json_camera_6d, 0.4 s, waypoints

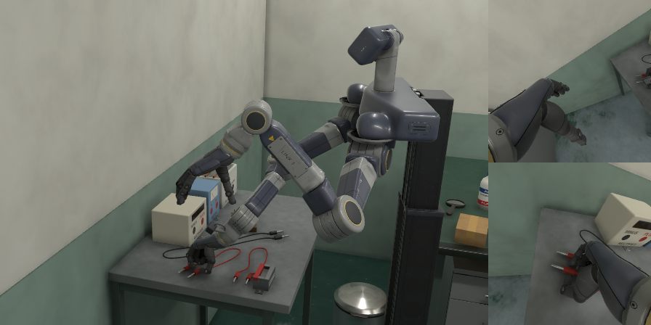R -146 341 1666, -25 97 7, -73 -23 64, 12, tips 17 28 106, 18 66 107, 6 43 75, -10 40 67, -22 39 59. L -87 84 1264, -2 95 33, 99 5 -10, 96, tips 15 12 123, 21 -106 124, 4 -106 125, -13 -107 122, -28 -104 102. Base. Camera 874, 2 -95 -32
{"right": {"position": [-0.146, 0.341, 1.666], "rotation": [-0.631, -0.111, -0.768, -0.734, -0.235, 0.637], "gripper": 0.012, "thumb": [0.017, 0.028, 0.106], "index": [0.018, 0.066, 0.107], "middle": [0.006, 0.043, 0.075], "ring": [-0.010, 0.040, 0.067], "little": [-0.022, 0.039, 0.059]}, "left": {"position": [-0.087, 0.084, 1.264], "rotation": [0.116, -0.322, 0.940, 0.993, 0.053, -0.105], "gripper": 0.096, "thumb": [0.015, 0.012, 0.123], "index": [0.021, -0.106, 0.124], "middle": [0.004, -0.106, 0.125], "ring": [-0.013, -0.107, 0.122], "little": [-0.028, -0.104, 0.102]}, "base": [0.000, 0.000, 0.000]}

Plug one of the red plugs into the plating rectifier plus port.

{"right": {"position": [-0.143, 0.355, 1.666], "rotation": [-0.631, -0.113, -0.768, -0.734, -0.236, 0.637], "gripper": 0.012, "thumb": [0.017, 0.028, 0.106], "index": [0.018, 0.066, 0.107], "middle": [0.006, 0.043, 0.075], "ring": [-0.010, 0.040, 0.066], "little": [-0.021, 0.039, 0.060]}, "left": {"position": [-0.087, 0.084, 1.264], "rotation": [0.116, -0.321, 0.940, 0.993, 0.053, -0.105], "gripper": 0.096, "thumb": [0.015, 0.012, 0.123], "index": [0.021, -0.106, 0.124], "middle": [0.004, -0.106, 0.125], "ring": [-0.013, -0.107, 0.122], "little": [-0.028, -0.104, 0.102]}, "base": [0.000, 0.000, -0.001]}
